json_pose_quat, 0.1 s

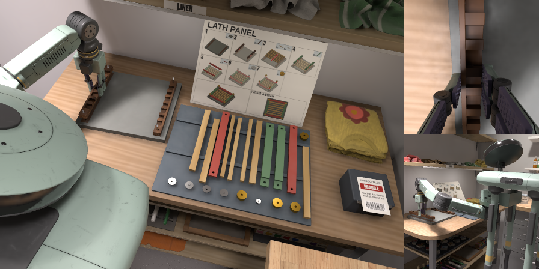R 686 230 861, 0 0 -100, 12 -99 0, 25. Base. Camera -45 -306 1682, 62 12 -77, 28 -96 8
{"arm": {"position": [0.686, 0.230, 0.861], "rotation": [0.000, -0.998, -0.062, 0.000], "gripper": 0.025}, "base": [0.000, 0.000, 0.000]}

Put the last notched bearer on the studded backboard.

{"arm": {"position": [0.686, 0.231, 0.856], "rotation": [0.000, -0.998, -0.063, 0.000], "gripper": 0.014}, "base": [0.000, 0.000, -0.001]}
